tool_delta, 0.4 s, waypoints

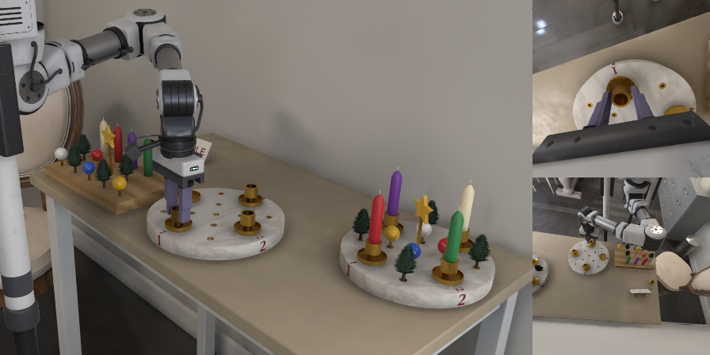R -146 512 1090, 1 100 -1, -63 1 77, 36. Base. Camera 575, 2 37 93, 100 -5 0

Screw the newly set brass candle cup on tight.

R500500499500501393500 B500500500
